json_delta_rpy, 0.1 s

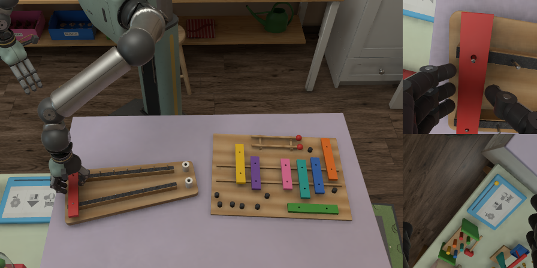R 484 40 204, 0 0 -100, 0 100 0, 126, tips 0 -75 145, 23 74 147, 0 74 147, -23 74 147. L 570 434 68, 4 -2 -100, -84 54 -5, 32, tips 0 26 145, 23 -24 147, 0 -24 147, -23 -24 147. Base. Camera 750 1221 1210, -43 -45 -79, -73 68 1

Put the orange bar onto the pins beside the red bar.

{"left": {"position": {"x": 0.5, "y": 0.1, "z": 9.8}, "grip": 0.30}}
